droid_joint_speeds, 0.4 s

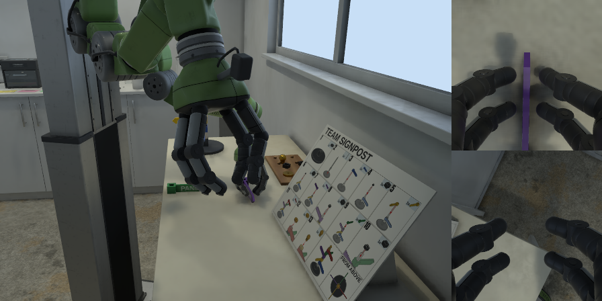R joints 45 -30 94 55 40 -118 129, 409 -524 348, 27 -27 -93, -70 -71 0, 33, tips 19 -25 147, 18 25 147, -18 24 147, -18 -25 146. L joints -10 -23 20 88 42 -91 56, 364 84 30, 11 -27 -96, -93 -37 0, 19, tips 18 18 146, 18 -17 147, -18 -17 147, -18 18 147. Torso joints 832. Base. Camera 487 -932 538, -19 92 -34, 98 20 0

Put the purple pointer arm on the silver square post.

[0.00, 0.00, 0.00, 0.00, 0.00, 0.00, 0.00, 0.73, 0.000, 0.000, 0.000, 0.000, 0.000, 0.000, 0.000, 0.000, 0.000, 0.000, 0.000, 0.000, 0.01, 0.03, -0.03, -0.06, -0.02, 0.07, -0.05, 0.84, 0.000, 0.000, 0.000, 0.000, 0.000, 0.000, 0.000, 0.000, 0.000, 0.000, 0.000, 0.000, 0.000, 0.000, 0.000, 0.000]
